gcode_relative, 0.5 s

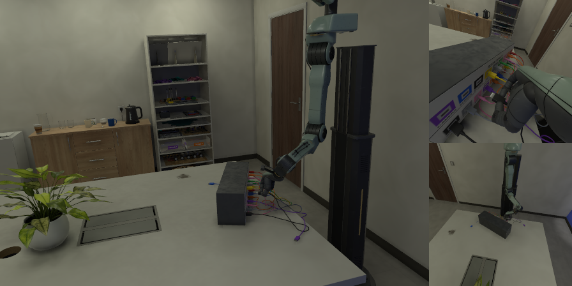R 437 95 865, 35 -8 -93, -18 -98 2, 7, tips 23 37 128, 24 71 131, 8 54 75, -13 51 67. Base. Camera 927 1598 1574, -16 -95 -26, -98 18 -5

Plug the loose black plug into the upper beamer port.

G91 G1 X-1.4 Y-18.0 Z-2.8 A0.1 B0.1 C-0.4 S0.0
M100 (index) -0.2 1.1 0.8
